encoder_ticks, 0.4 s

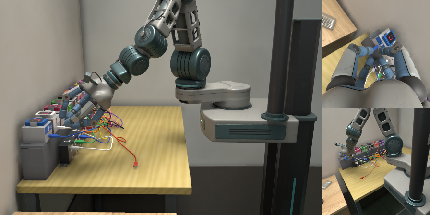R joints -18 -39 11 137 31 -7 124, 586 302 172, 74 19 -65, 27 -96 2, 27, tips 0 -23 158, 23 0 158, 0 23 157, -23 0 157. Torso joints 593. Base. Camera 267 1257 479, 5 -96 -27, -100 -5 0
1840,1608,2174,3602,2403,1964,3453,27,0,-23,158,23,0,158,0,23,157,-23,0,157,593,0,0,2048

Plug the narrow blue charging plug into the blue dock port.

1841,1607,2205,3539,2407,2038,3275,26,0,-23,157,23,0,158,0,22,157,-23,0,157,593,0,0,2048
